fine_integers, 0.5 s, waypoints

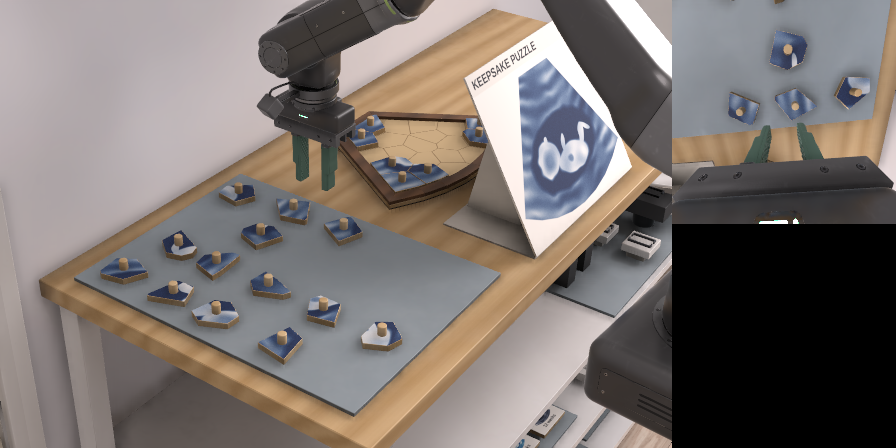R 669 40 65, -1 -1 -100, 100 7 -1, 36. Base. Camera -273 1090 874, 55 -64 -53, -76 -66 1
66853,4043,6512,-21437,-22957,168,3645,0,0,0

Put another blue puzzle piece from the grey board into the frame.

67520,14400,5130,-21872,-22554,53,3645,4,-14,-2
